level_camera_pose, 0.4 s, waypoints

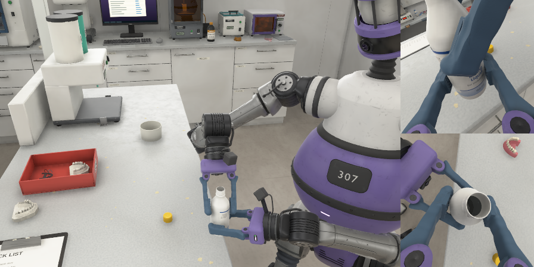R 51 545 634, 4 77 -63, -100 0 -6, 44. L 47 592 638, -93 17 31, 32 0 95, 41. Camera 687, 0 47 88, 100 0 0
R513636409504577437400500494044 L512648410407517531532500595041

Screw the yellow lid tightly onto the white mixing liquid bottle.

R513636409505577437400501494070 L512648409406517531531500595031
